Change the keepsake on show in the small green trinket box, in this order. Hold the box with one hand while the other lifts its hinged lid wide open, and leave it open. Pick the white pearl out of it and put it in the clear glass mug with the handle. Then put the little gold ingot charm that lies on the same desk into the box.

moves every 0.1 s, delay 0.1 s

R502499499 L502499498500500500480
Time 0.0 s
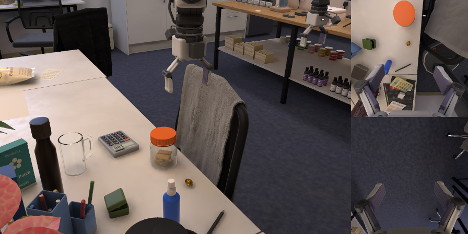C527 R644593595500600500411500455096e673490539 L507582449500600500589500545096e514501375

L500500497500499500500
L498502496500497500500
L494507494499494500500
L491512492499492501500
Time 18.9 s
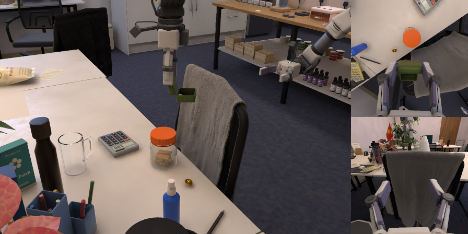C527 R588607542421500438438500579078e661546534 L493581465499600502515498599051e518476407

L469524461499488501500
L470524462499488501500
L470525462499488501500
L471527463499489501500
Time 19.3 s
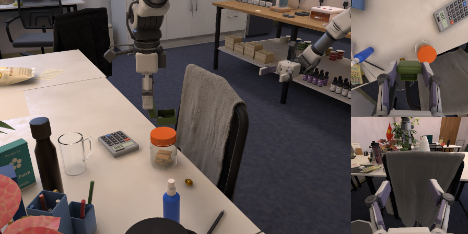C527 R588607542421500438438500579078e661546534 L479592449499600502497498600051e512491392

L473528463499489501500
R502499500 L474530463499489501500
L475532463499488501500
L477534465499489501500
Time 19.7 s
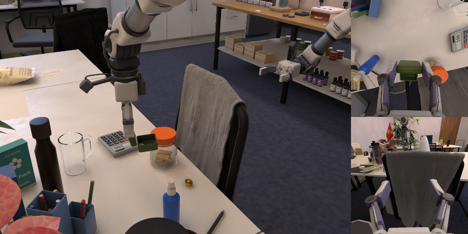C527 R588607542421500438438500579078e661547534 L467605435499600501481499598051e510502387

L479535468499490502500
L483535473499492502500
L487534478499494502500
L492530483499496503500
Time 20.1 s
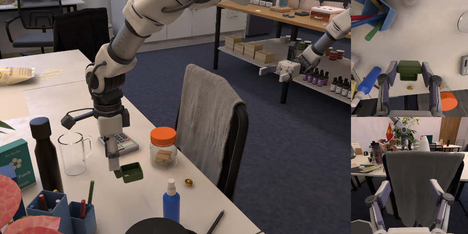C527 R588607542421500438438500579078e662547534 L458621423498600500468499595051e508509394

L495525488498498503500
L499517493498500503500
L501510497499500503500
L503504499
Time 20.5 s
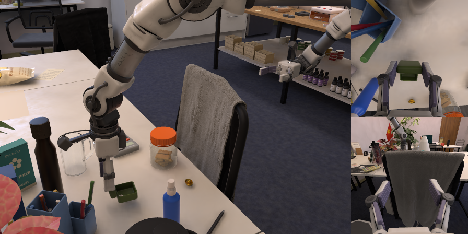C527 R588607542421500438438500579078e662547534 L455631419495600498466500594051e507516403

L503500499500500501500
hold
hold
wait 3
L503496500
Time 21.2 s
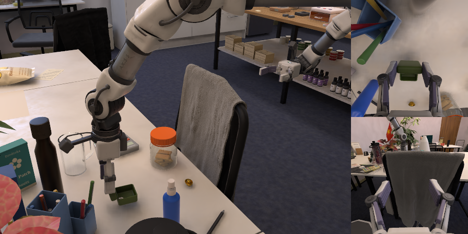C527 R588607542421500438438500579078e662547534 L455632419493600498466500594051e507517404

hold
hold
hold
L503497502496500500500
L503497504492500500500
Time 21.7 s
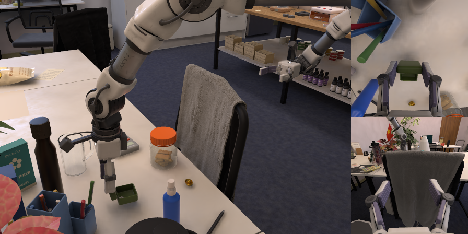C527 R588607542421500438438500579078e662547534 L456632419493600498466500594051e507516404

L502497505491500500500
L502497505491500499500
L502497505490500499500
L502498505490500499500
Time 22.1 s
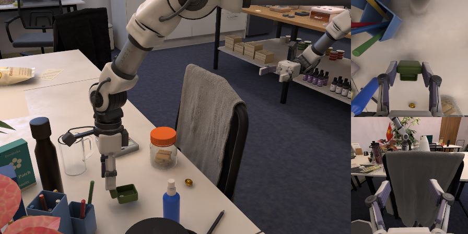C527 R588607542421500438438500579078e662547534 L456632421494599486466511593051e508517412

L502498501498500500500
L502498496506500501500
L502498492510500501500
L503498492510500501500
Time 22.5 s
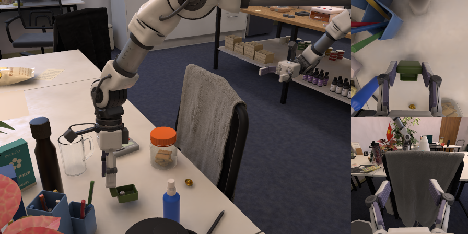C527 R588607542421500438438500579078e661547534 L456632422494598482466515593051e508518415

L503498494509500501500
L503498495508500501500
L503498497505500501500
hold
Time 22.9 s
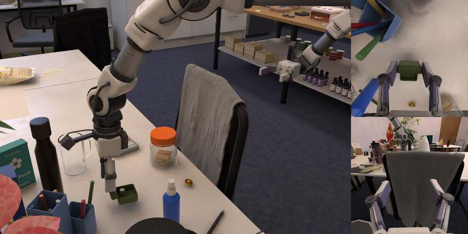C527 R588607542421500438438500579078e662547534 L456632419493600495466502594051e507516405

L502497500501500500500
hold
hold
L504497497499500504500
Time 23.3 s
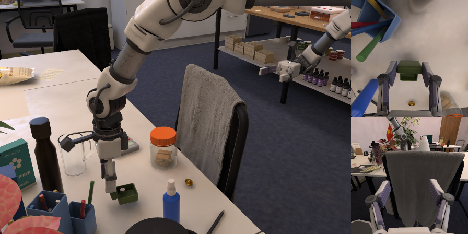C527 R588607542421500438438500579078e662547534 L456632419493600498466500594051e507516404

L506495497500500507500
L508495498500500508500
L509495499501500508500
L510495500501500509500
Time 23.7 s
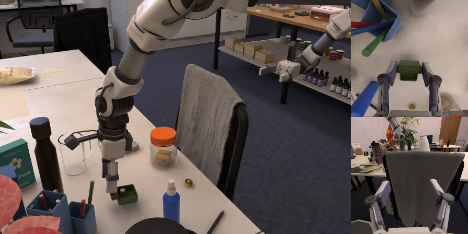C527 R588607542421500438438500579078e662547534 L457631418485599497466497594051e508514398

L509495500501500509500
L504497499500500502500
L498499498500500494500
L495500499499500491500
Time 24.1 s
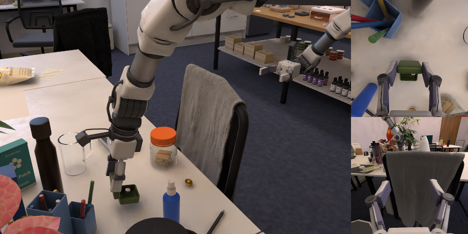C527 R588607542421500438438500579078e662547534 L459631418476597499466493594051e508513391

L495500500499500491500
L497500500499500492500
L498499501500500493500
L500499501
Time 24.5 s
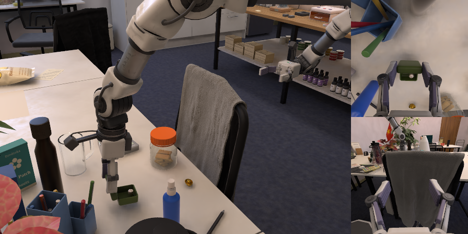C527 R588607542421500438438500579078e662547534 L456632418489599497466499594051e507515401

hold
L502498499500500500500
hold
hold
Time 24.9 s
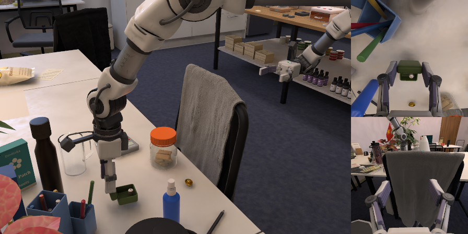C527 R588607542421500438438500579078e662547534 L456632419493600497466500594051e507516404

L503497497503500502500
L504497496505500503500
L506497495506500504500
L506497495506500504500
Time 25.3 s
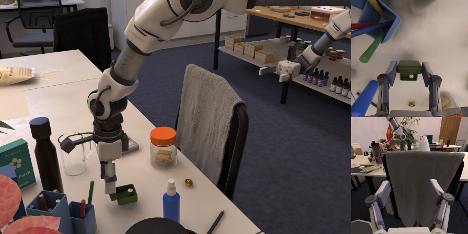C527 R588607542421500438438500579078e662547534 L456632418491600501466496594051e507516400

L506497495507500505500
L505497496507500505500
L503497499502500501500
L501497502496500497500
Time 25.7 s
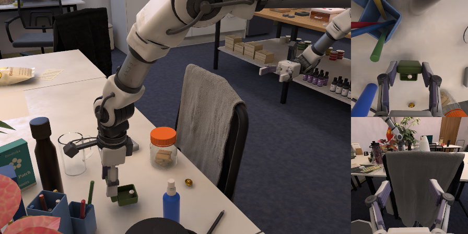C527 R588607542421500438438500579078e662547534 L457632416484598510466485593051e509515388

L500497504493500495500
L500497504493500495500
L500498503494500496500
L501498502495500497500
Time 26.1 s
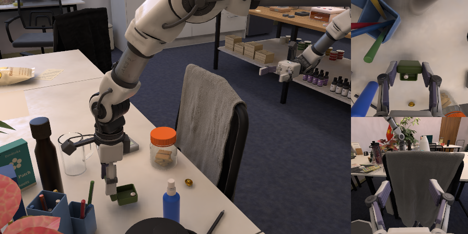C527 R588607542421500438438500579078e662547534 L456632418490599503466494594051e507515398

L502498501497500498500
hold
hold
L501497501497500499500
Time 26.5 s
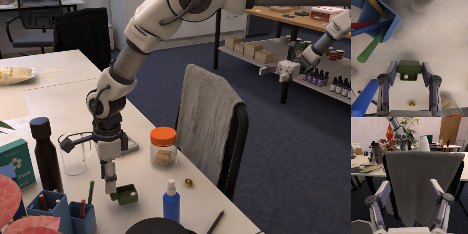C527 R588607542421500438438500579078e661547534 L456632419493600498466500594051e507516404

L501497502495500498500
L501498503494500497500
L500498503494500497500
L500498503494500497500
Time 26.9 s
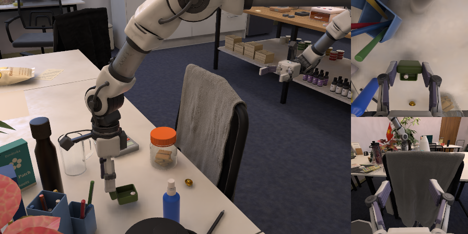C527 R588607542421500438438500579078e662547534 L455632419496600492466506594051e507517409

L501498503494500498500
L502498500498500500500
L503498497504500502500
L504497495507500503500
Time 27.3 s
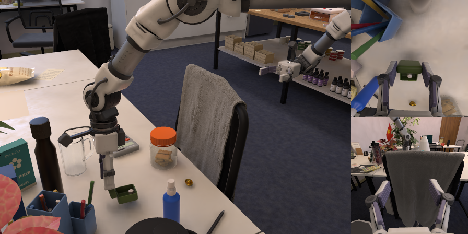C527 R588607542421500438438500579078e662547534 L455632421499599485466514593051e508520415

R502498498 L504497495507500503500
L504497496506500503500
L504497497505500503500
L504497498503500502500
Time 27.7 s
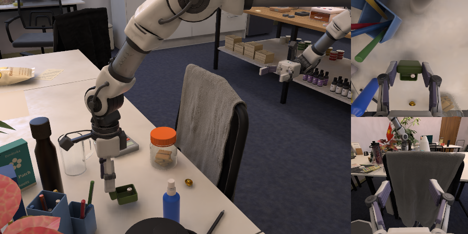C527 R588607542421500438438500579078e661546534 L456632419495600495466503594051e507517407

hold
hold
hold
L503497501
L504496502
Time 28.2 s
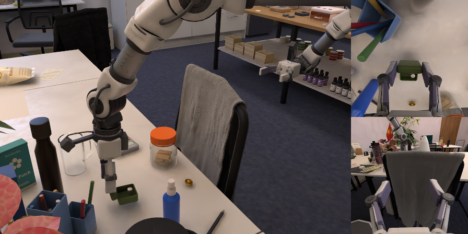C527 R588607542421500438438500579078e662547534 L456632419493600497466500594051e507516404

L506494504
L508493505
L507494505
L505495503
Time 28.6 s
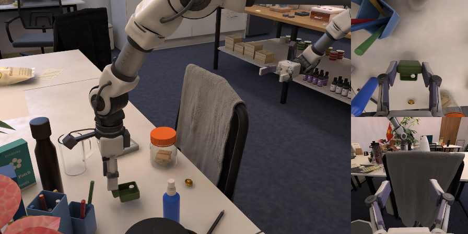C527 R588607542421500438438500579078e661547534 L457631421493600497466500594051e507514403

L504498500502500498500
L502499497505500496500
L500500495506500496500
L499500495506500496500
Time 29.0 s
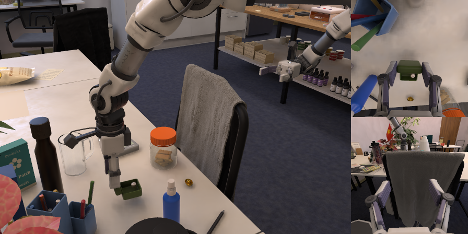C527 R588607542421500438438500579078e661547534 L458631421496600500466498594051e507515402

L499501496506500495500
L500500497506500496500
L502498499501500500500
L504496501496500503500
